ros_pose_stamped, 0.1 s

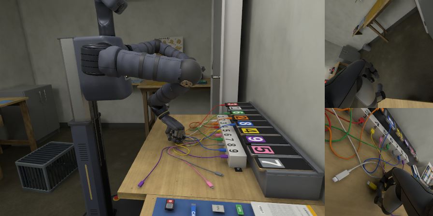R 342 -81 2, -6 -18 -98, 94 -35 0, 0, tips 17 39 107, 20 52 108, 7 45 64, -10 43 56, -22 41 51. L 389 411 148, -19 -7 -98, 34 -94 0, 7, tips 18 -32 107, 18 -62 108, 7 -44 74, -10 -40 66, -21 -39 59. Base. Camera 349 -966 432, -7 96 -28, 100 6 -5
right_pose: {position: {x: 0.3415, y: -0.0814, z: 0.0015}, orientation: {x: 0.817, y: 0.569, z: -0.078, w: 0.056}}
right_gripper: {position: 0.0000}
right_thumb: {thumb_x: 0.0167, thumb_y: 0.0389, thumb_z: 0.1067}
right_index: {index_x: 0.0196, index_y: 0.0520, index_z: 0.1081}
right_middle: {middle_x: 0.0068, middle_y: 0.0447, middle_z: 0.0640}
right_ring: {ring_x: -0.0102, ring_y: 0.0430, ring_z: 0.0563}
right_little: {little_x: -0.0221, little_y: 0.0409, little_z: 0.0514}
left_pose: {position: {x: 0.3892, y: 0.4112, z: 0.1478}, orientation: {x: 0.980, y: 0.173, z: -0.098, w: 0.017}}
left_gripper: {position: 0.0065}
left_thumb: {thumb_x: 0.0175, thumb_y: -0.0315, thumb_z: 0.1065}
left_index: {index_x: 0.0178, index_y: -0.0624, index_z: 0.1079}
left_middle: {middle_x: 0.0065, middle_y: -0.0437, middle_z: 0.0738}
left_ring: {ring_x: -0.0098, ring_y: -0.0402, ring_z: 0.0662}
left_little: {little_x: -0.0211, little_y: -0.0391, little_z: 0.0591}
base: {forward: 0.0000, left: 0.0000, turn_left: 0.000}

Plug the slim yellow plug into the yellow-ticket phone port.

right_pose: {position: {x: 0.3417, y: -0.0810, z: 0.0017}, orientation: {x: 0.818, y: 0.568, z: -0.077, w: 0.056}}
right_gripper: {position: 0.0065}
right_thumb: {thumb_x: 0.0172, thumb_y: 0.0303, thumb_z: 0.1066}
right_index: {index_x: 0.0174, index_y: 0.0637, index_z: 0.1074}
right_middle: {middle_x: 0.0063, middle_y: 0.0426, middle_z: 0.0725}
right_ring: {ring_x: -0.0103, ring_y: 0.0409, ring_z: 0.0636}
right_little: {little_x: -0.0212, little_y: 0.0393, little_z: 0.0578}
left_pose: {position: {x: 0.3891, y: 0.4117, z: 0.1475}, orientation: {x: 0.980, y: 0.173, z: -0.098, w: 0.017}}
left_gripper: {position: 0.0063}
left_thumb: {thumb_x: 0.0173, thumb_y: -0.0313, thumb_z: 0.1068}
left_index: {index_x: 0.0174, index_y: -0.0627, index_z: 0.1079}
left_middle: {middle_x: 0.0065, middle_y: -0.0437, middle_z: 0.0740}
left_ring: {ring_x: -0.0099, ring_y: -0.0404, ring_z: 0.0656}
left_little: {little_x: -0.0214, little_y: -0.0394, little_z: 0.0584}
